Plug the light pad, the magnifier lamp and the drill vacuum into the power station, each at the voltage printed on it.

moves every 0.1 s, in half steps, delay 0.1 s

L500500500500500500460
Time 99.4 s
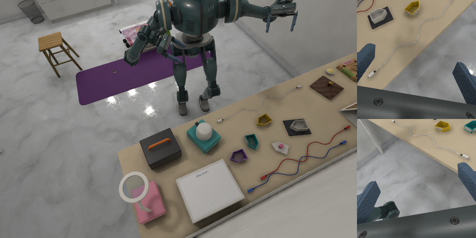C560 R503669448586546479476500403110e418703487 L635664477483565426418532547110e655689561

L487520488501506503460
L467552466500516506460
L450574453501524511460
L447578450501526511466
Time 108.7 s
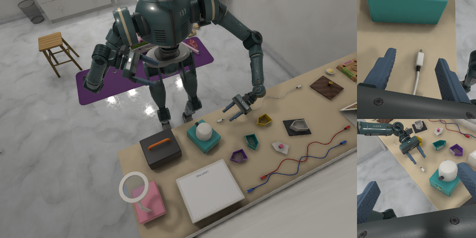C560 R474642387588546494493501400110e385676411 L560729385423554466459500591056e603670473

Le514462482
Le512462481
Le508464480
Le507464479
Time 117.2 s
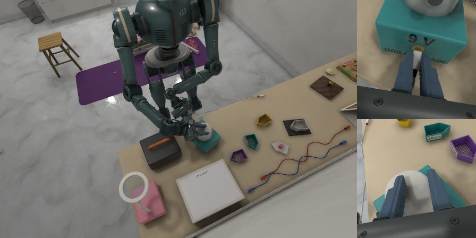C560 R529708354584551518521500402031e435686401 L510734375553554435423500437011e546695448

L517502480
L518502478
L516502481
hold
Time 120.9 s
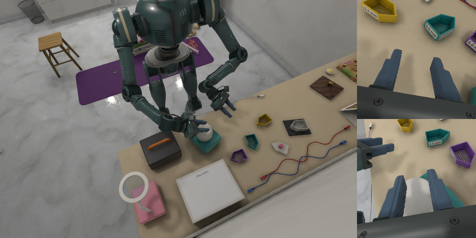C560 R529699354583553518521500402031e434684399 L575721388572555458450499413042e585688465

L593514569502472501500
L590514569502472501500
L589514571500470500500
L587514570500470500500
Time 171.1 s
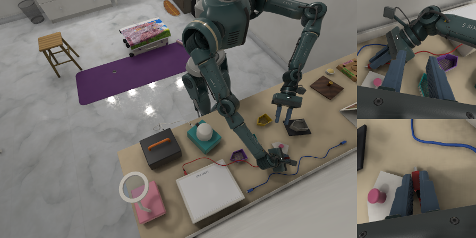C560 R633741325577559525510528404011e552676366 L611691349474550418405500531030e654630456

R497454499
R496436501
R483432499499500498500
R458428499497502499500
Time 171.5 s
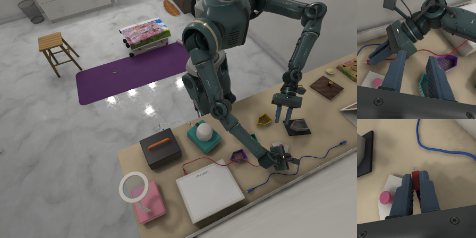C560 R631730325577560525509527404011e539681365 L611691349474550418405500531030e654630456

R437424496497504499500
R426422497
R426426497499502498500
R426428497497504499500e415488495
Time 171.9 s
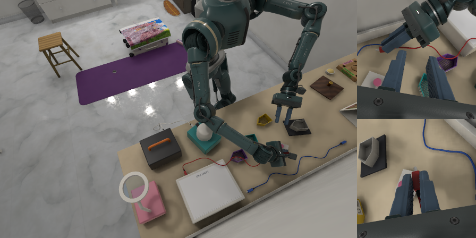C560 R619716324577560522507526404011e518681362 L611691349474550418405500531030e654630456

R423430496497504499500
R423430496497504499500
R440444497
R470472498
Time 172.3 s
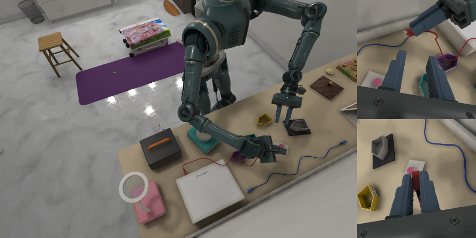C560 R602701323578560517503523403011e501676361 L611691349474550418405500531030e654630456

hold
hold
R502500499
hold
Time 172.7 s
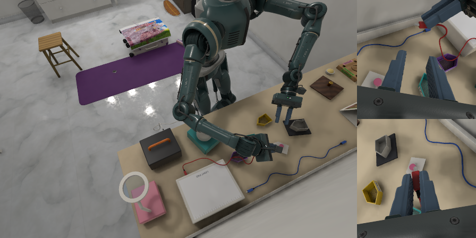C560 R601700323578560518504524403011e501676361 L611691349474550418405500531030e654630456

hold
B500498494
B499495484
B497492471
B496489460
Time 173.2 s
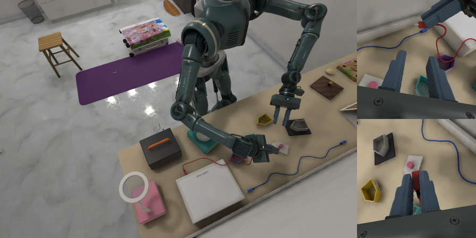C560 R590700319579560513498524403011e495676362 L601691345469550419407500536030e652630450

B495486449
B494484440
B493482433
B493480427
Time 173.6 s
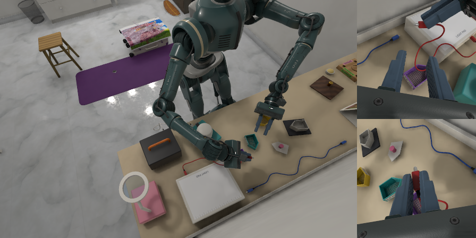C560 R560700311580560501483524404011e470676370 L575691335457550425413500550030e640630430

B493479423
B492478419
B491478420
B491478420
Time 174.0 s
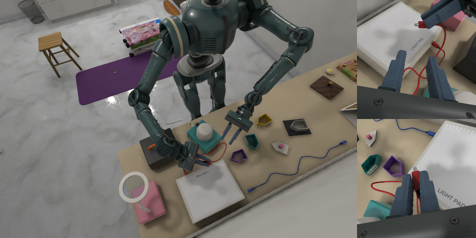C560 R508700310578560480459524412011e440676387 L528691329439550439429500571030e618630407

B492480423
B493481429
B494483436
B495485444
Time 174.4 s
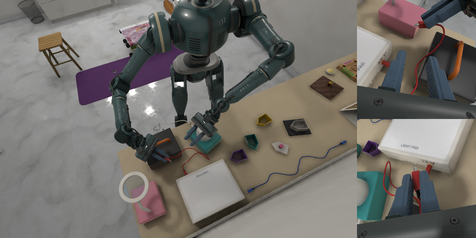C560 R471700317573560466444524421011e416676408 L495691332429550451443500582030e594630390

B496487453
B497490463
B498493475
B499497488
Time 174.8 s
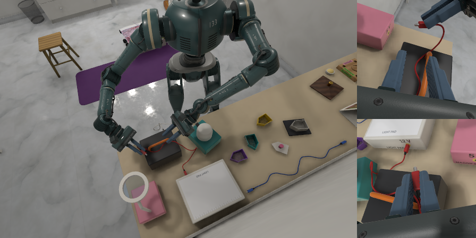C560 R449700325568560458435524428011e405676422 L474691337424550460453500588030e580630383

hold
hold
R493498542497508504500 L486526528500494500500 B500500500
R487500583494516507500 L468550555500488498500
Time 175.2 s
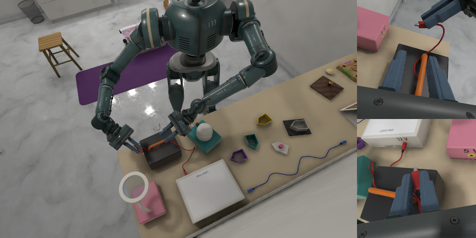C560 R449700327567560456433523430011e402675426 L474693338424550458452500588030e580632383

R488508598492518509500e433450615 L463558568500486498500
R493518584492518509500 L467550559500488498500
R494528570494520509500 L471552539502488498500
R494536568494522509500e473444572 L470554514502484498500
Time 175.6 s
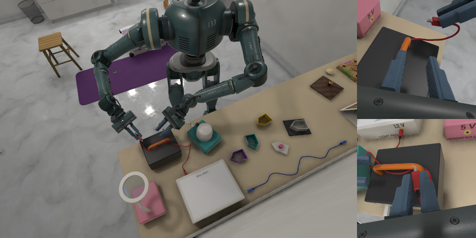C560 R445704347553561442420513441011e390663448 L466706351430552451443500582030e575648384

R494540566492522511500e493484574 L470556496502480498500
R494550568492522511500e522544592 L477556493500486498500
R488558567493524513500e544576603 L489550496500494498500
R485566552496522511500e550572586 L498540498500498500500
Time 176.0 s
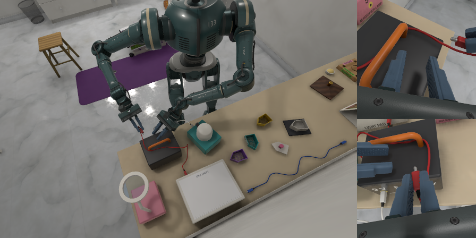C560 R444712360540561432412504452011e393668466 L462715350435553446436500577030e567658387

R488568528498516510500e543556550 L500530498
R493566505499508504500e530542514 L500518500
R496562491500504502500e519530496
R495560485e512524484
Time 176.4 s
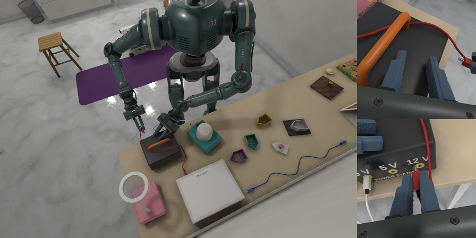C560 R443726363532561428409500459011e400677471 L462718350434552445436500577030e567661388

R495558483
R498540489
hold
hold
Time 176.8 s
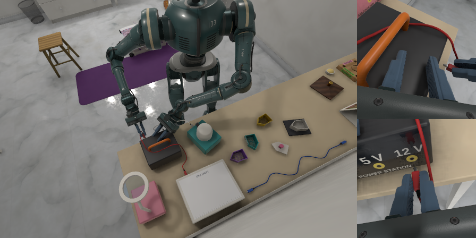C560 R442734360532562428409500459011e402681469 L461718350434552445436500577030e567661388

R498500500
hold
R503502495 L502514500
R509504488 L502520500
R511506484 L502522498
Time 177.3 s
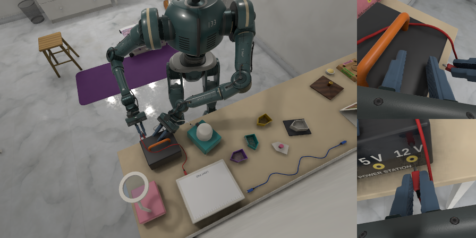C560 R443734359532562428409500459011e402682468 L461718350434551445436500577029e567662388

R510506482
R508504483
R508502483 L502524500
R506502483
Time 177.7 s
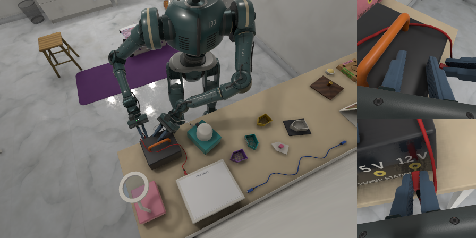C560 R445735356532562428409500459011e404685465 L461718350433551445436500577029e567662388

R506502483
R508502479
R509502475
R509502477
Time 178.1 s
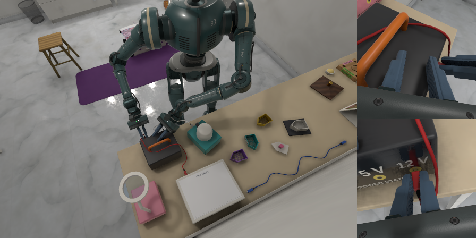C560 R446735355531563429409500459011e405686464 L461718350433551445436500577029e567662389

hold
hold
R506502483
hold
R504500489
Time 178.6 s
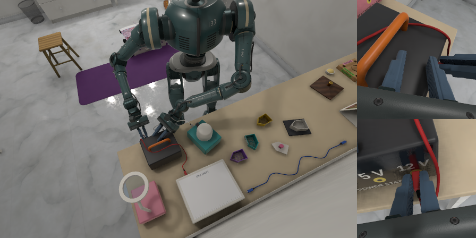C560 R446735354532563429409500459011e405687463 L461718350433551445436500577029e567662389

R502500498
R502500500
hold
R502498498500498498500
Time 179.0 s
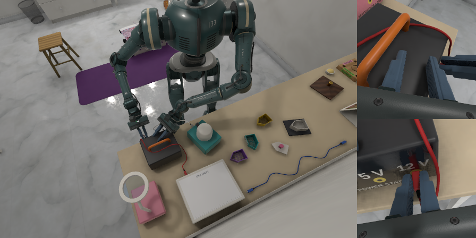C560 R446735354531562428409499460011e406687464 L461718350433551445436500577029e567662388

hold
hold
R502500500498498500515
hold
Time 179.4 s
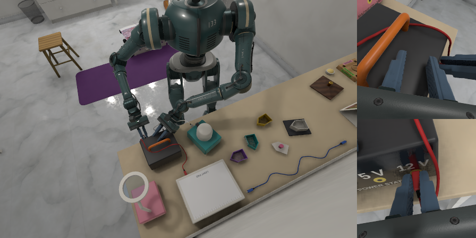C560 R447735354532562428409499459017e405686463 L461718350433551445436500577029e567662388

R502500500500500498500
hold
R498502498
hold
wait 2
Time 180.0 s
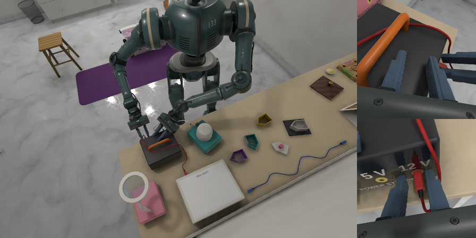C560 R447734355532562428409500459026e405686464 L461718350433551445436500577029e567662389

hold
hold
R498504498
hold
R498504498
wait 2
R500464498500498500504 L509480506
R505426495502496500500 L520440512
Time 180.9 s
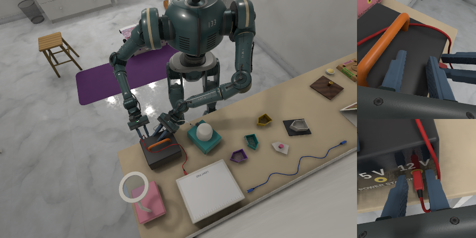C560 R446732354533562429409500459026e404685464 L462718350434552446436500577030e568661388

R519412486504490503500 L533404509
R535418477505484503500 L549410502
R544424464505478503500 L569434482500500498500
R547430461507476504500 L585460465
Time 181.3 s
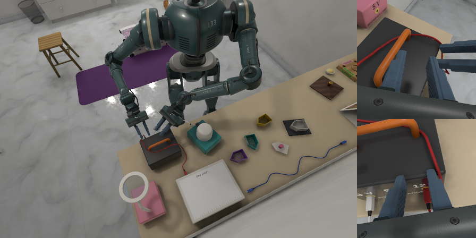C560 R451717351537564433413500451030e399680454 L470702351435553446436500577030e579646384

R549432463507474506500 L593476456
R549430463507474506500 L596484453498498500500
R549432463505474505500 L598488453
R544436464505476503500 L596488453
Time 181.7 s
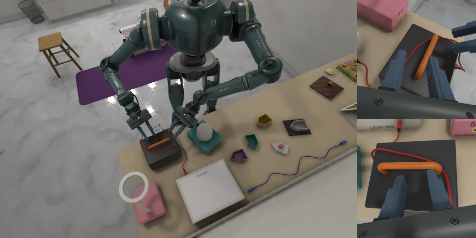C560 R463700342547570446424500434030e400677435 L492696341436553445435501576030e596639385

R529458477504484503500 L596488453498500498500
L596488452
L598488453
R500500500 L595488454500498500500
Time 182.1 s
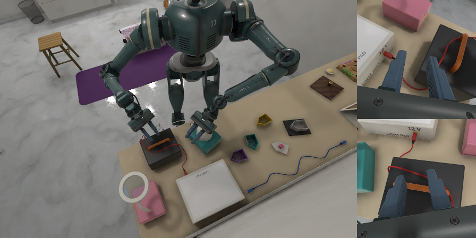C560 R466695339550571450429500429030e402677428 L512694331436553444435502576030e609632390

L596488452
L596486452498498498500
L594488452
L587488455
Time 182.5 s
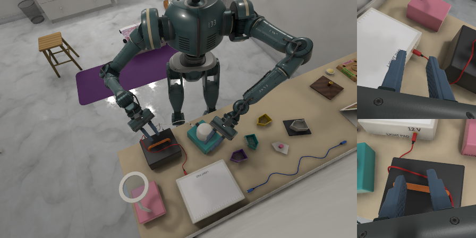C560 R466695339550571450429500429030e402677428 L532691321437553443434503575030e617624395

L555492473
L520498490
hold
hold
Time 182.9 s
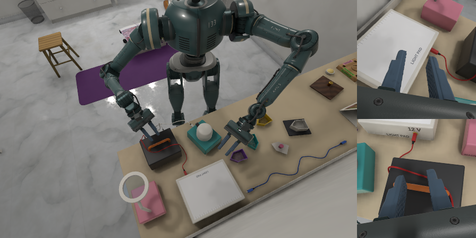C560 R466695339550571450429500429030e402677428 L540690317437553443434503575030e618622396

hold
hold
L498500502
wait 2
L498502500
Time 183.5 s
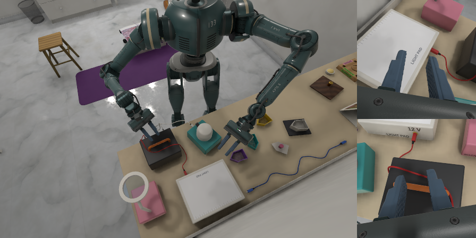C560 R466695339550571450429500429030e402677428 L539690317438553443434503575030e618622396

hold
L500500500
B501498499
B504493498
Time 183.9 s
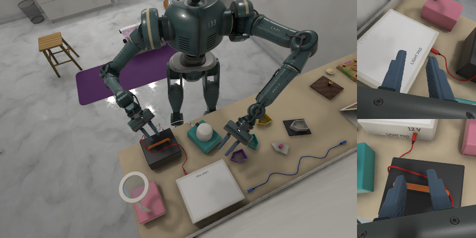C560 R466695339549571450429500429030e402677428 L539690317437553443434503575030e617622396

R500500500 B509486496
B514478493
B518472491
B520468490
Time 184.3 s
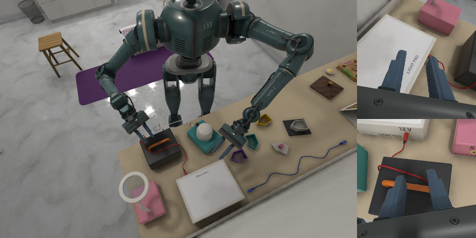C560 R456695334549571449428500431030e394677425 L528690311436553444436503577030e608622388

B521466490
B521466490
B520468490
B518471491
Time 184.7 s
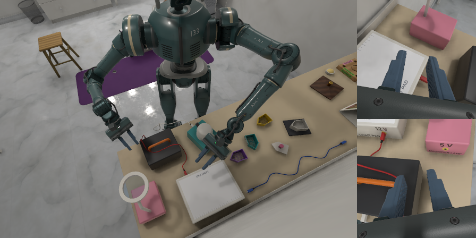C560 R438695326547571448426500433030e379677419 L510690302435553446438503578030e592622376

B515476493
B511482495
B506490497
hold
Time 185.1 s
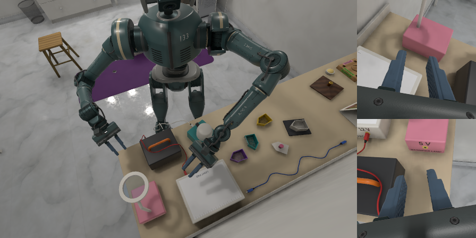C560 R428695322547571447425500434030e370677416 L499691296434554447439503579030e583622370

hold
hold
hold
hold
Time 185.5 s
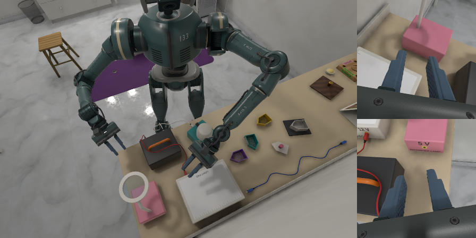C560 R428695323546571447425500434030e370677416 L500690297434553447439503579030e583622370

hold
hold
L543518494498498498526
L589534488495496495500
L615546486493494495500
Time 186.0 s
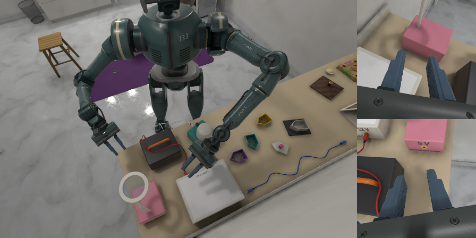C560 R428695323546571447425500434030e370677416 L508694295436554445438506578044e588624372

L611542487493494495500
L609544487495494493500
L607542487495496493500
L609544489495496495500
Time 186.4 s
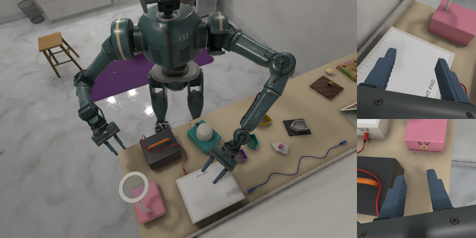C560 R428695323546571447425500434030e370677416 L528702293440554441436511576056e598632379

L611544487495494495500
L611544487495494493500e523532523
L607542487495494493500e516528518
L607542487495494495500e510532514
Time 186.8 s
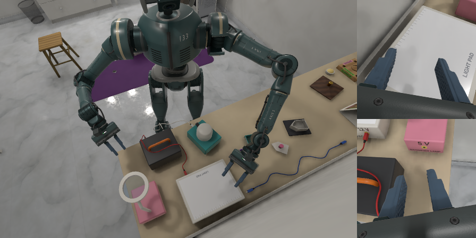C560 R428695323546571447425500434030e370677416 L551711291444554437434517573056e603639384

L609542487493494495500
L607542489493494493500
L600548492495494493500
L571560498
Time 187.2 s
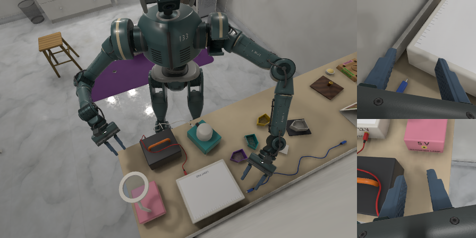C560 R428695323546571447425500434030e370677416 L576721288449553432432523569056e603648386

L538566503
L514544504
L506518503
hold
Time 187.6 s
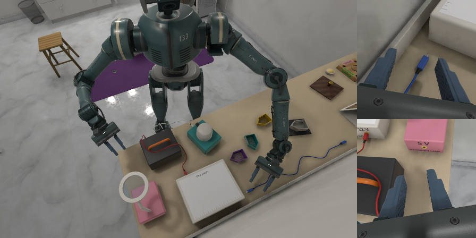C560 R428695323546571447425500434030e370677416 L581730289449553432431523569056e600655385

hold
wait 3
L502498498
hold
hold
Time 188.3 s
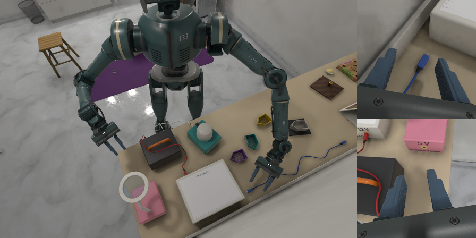C560 R428695323546571447425500434030e370677416 L582730288450553432431523569056e600655385

hold
L487520494502500500478
L475540488502500502500
L471548488504502503500
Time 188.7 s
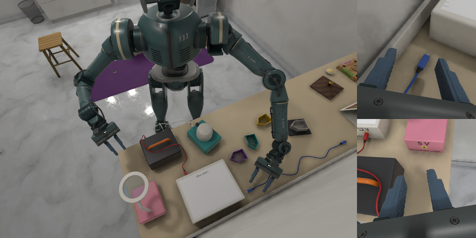C560 R428695323546571447425500434030e370677416 L579734287449553432431522569047e597659383

L481542489
L487530492502500502500
L493524495
hold
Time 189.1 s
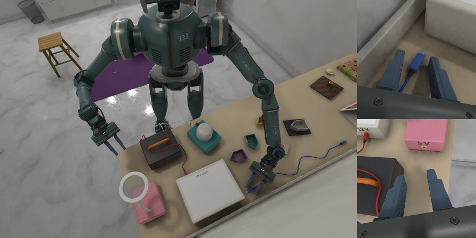C560 R428695323546571447425500434030e370677416 L576740286448553433431520570034e589666380

L498510498
hold
hold
L498510498500500498466
hold
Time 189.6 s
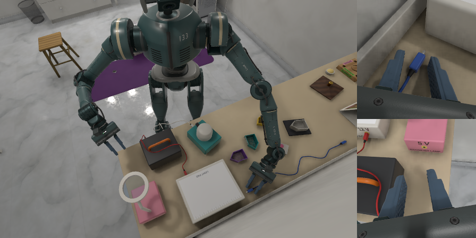C560 R428695323546571447425500434030e370677416 L576740286447553433431520570034e588667380

hold
hold
hold
hold
L503508494499498496500
